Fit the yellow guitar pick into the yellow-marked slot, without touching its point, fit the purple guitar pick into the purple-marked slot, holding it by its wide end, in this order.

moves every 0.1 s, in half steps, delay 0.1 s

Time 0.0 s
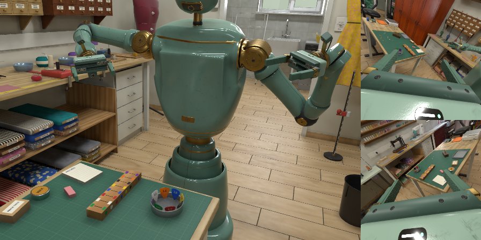C521 R431556493539521410408512463110e391528610 L575538468407514466464482592110e630592524

hold
R500504500 L500504500
R500518500e498518498 L500516498e505510507
R498534498e498534498 L498532498e509524508
R499544496e498546498 L498544498502500500500e505536507
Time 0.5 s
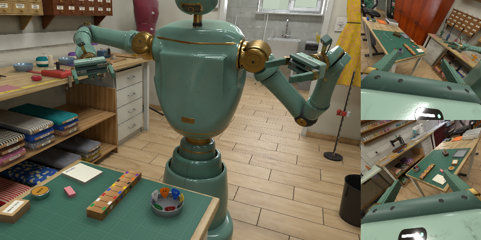C521 R431560493539521411408512463110e391532610 L575542467407514466464482592110e631595526

R500552498502500500500e498552498 L498552498e498542512
R500550502e498550500 L500550500500500500500e494542509
R500544502e500546500 L500544500e495540505
R500540500e500540500 L500540500e496538501
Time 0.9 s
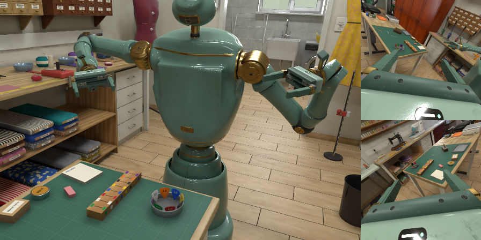C521 R431571492539522411408513463110e391543610 L575553467407515466464482591110e630604527

R500538500e500540500 L500538502e496538499
R498540500500500498500e500542498 L502536502e496538499
R497546495e497542491 L502536502e496538499
R496550489504500499500e494538487 L500536502e496538497
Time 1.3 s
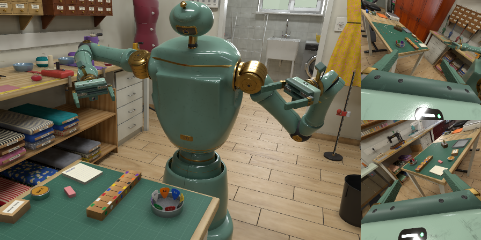C521 R430581492539522411408514463110e391552609 L575562467407515466464482591110e629613528

R496542489504500499500e496532487 L502528502e497536491
R499524496502500498500e499518494 L501512504e499522494
L501500504498500502500e500506500
R502498502
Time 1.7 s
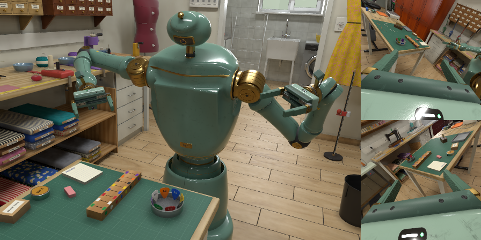C521 R430587490539524411408515463110e390556607 L575565468407514466464482591110e629618527

hold
hold
hold
L498500498500500498500
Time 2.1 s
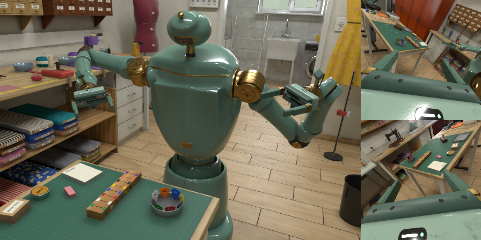C521 R430587490540524411408515463110e390556607 L575566468407514466464483591110e628618527

L493500484499498496500e513486496
L480502466496496491500e526468492
L465506447493496484500e541450487
L451512436489496482500e547432478
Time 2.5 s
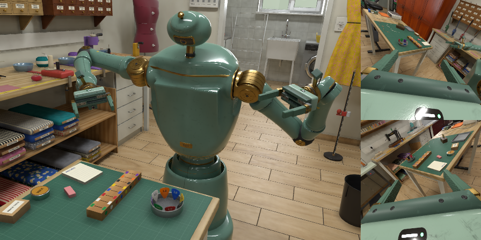C521 R430587490540524411408515463110e390556607 L572566462409518464461486591110e632614526

L437520434487496481500e548422472
L429528442485500483500e541422467
L429532457484504485500e531422461
L436532470488504488500e521434461
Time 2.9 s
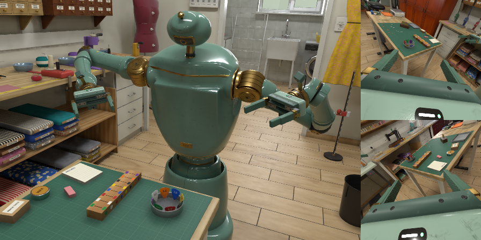C521 R430587490540524411408515463110e390556607 L557571448412527462460501592110e642598519

L448528483491504492500e512454468
L467520492494504497500e507470481
Le503490494
L498500502
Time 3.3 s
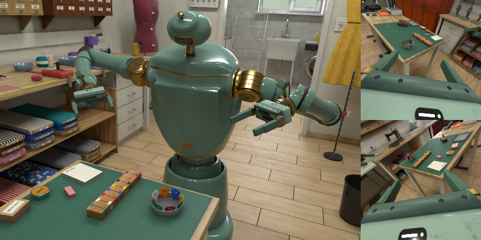C521 R430587490540524411408515463110e390556607 L548577444412530463464508593110e645586512

L500498502
hold
hold
Le494518497
Le487538492
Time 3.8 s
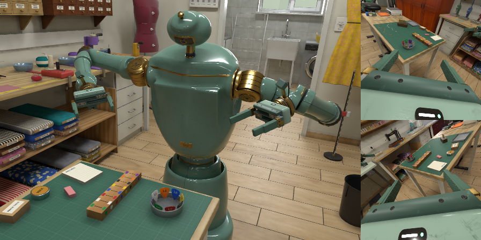C521 R430587490540524411408515463110e390556607 L548576444412529463464508593110e645586512

Le480552486
Le475556483
Le471556482
Le467556482
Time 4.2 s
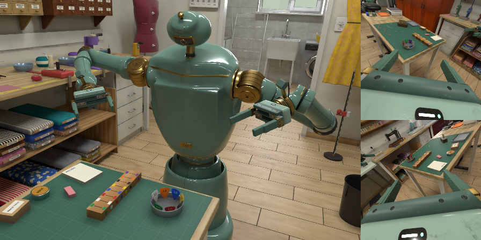C521 R430587490540524411408515463110e390556607 L548576444412529463463508593110e639600508

Le462556477
Le458556476
Le454554473
L500498500498500500500e450550473
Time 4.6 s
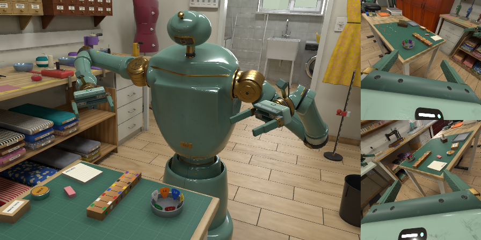C521 R430587490540524411408515463110e390556607 L548577444412529463463508593110e632609504

Le454540475
hold
hold
hold
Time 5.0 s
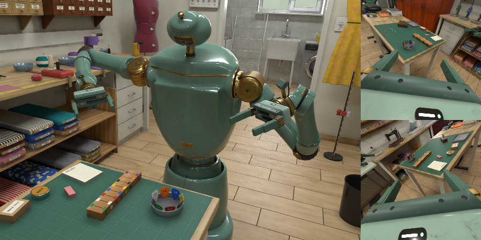C521 R430587490540524411408515463110e390556607 L548576444412529463463508593110e624618500

L482508485511494496500
L463518469522488490500
L450522461531482485500e511442429
L447524456540476483492e504424411
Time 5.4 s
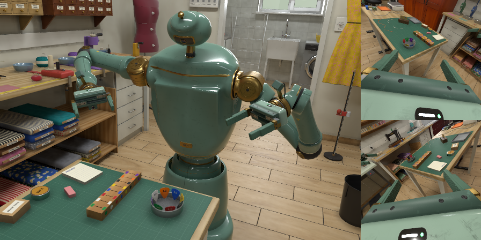C521 R430587490539524411408515463110e390556607 L543579441415536462460502592110e625613495

L449522454542470481500e494412408
L457520456542466481484e476420410
L460518460540462481500e451440412
L462516463536460480484
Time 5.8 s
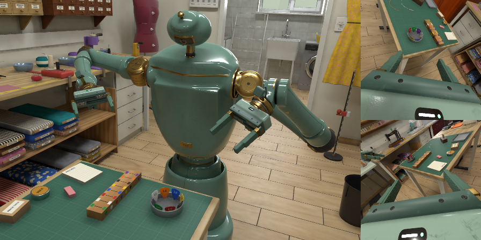C521 R430587490539524411408515463110e390556607 L531585430432562460438480575086e620593470

L462514463534458480500
L462514465534458480484
L460514464530456481500e424444439
L462514465526454480484e430428451
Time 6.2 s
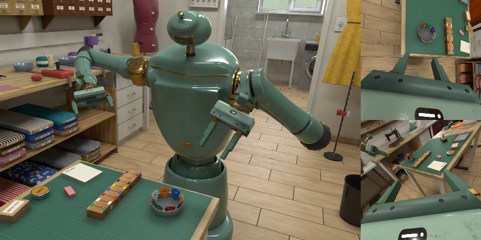C521 R430587490539524411408515463110e390556607 L524588422452579462417474550054e607586458

L462516465524452478500e426422458
L460516464522452478484e419424465
L458522460518452479500e414432472
L458526460514454480500e410444482
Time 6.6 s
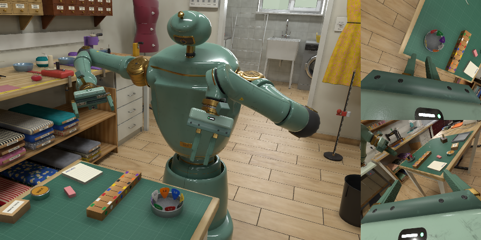C521 R430587490539524411408515463110e390556607 L515592414479592466402482513022e590571448

L463532467511460484500e416458491
L468536474506468487500e428472495
L479538482502482490500e454486498
L489534492501492496500e482498501
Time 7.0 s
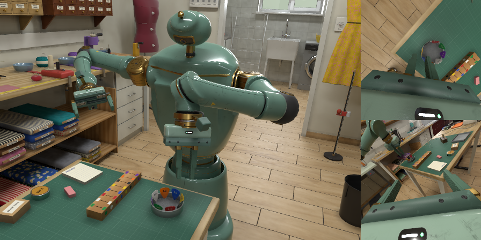C521 R430587490539524411408515463110e390556607 L507599407501596472402496481022e573561446

L496518499e494500501
hold
hold
hold
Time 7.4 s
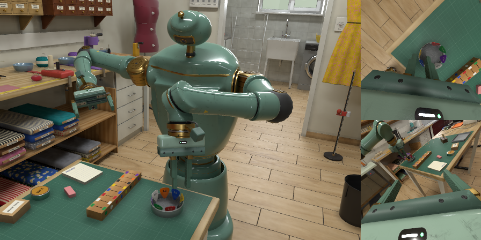C521 R430587490540524411408515463110e390556607 L505604406504596473403498478022e570561446

hold
hold
hold
L502496500
hold
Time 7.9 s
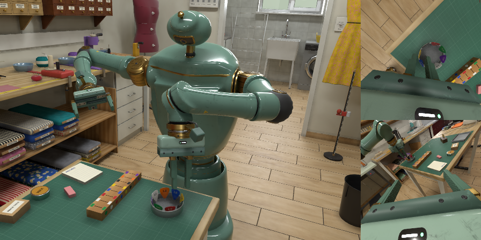C521 R430587490540524411408515463110e390556607 L505604405504596473403498478022e570561446

hold
hold
L500504498
L499508496
L499514496
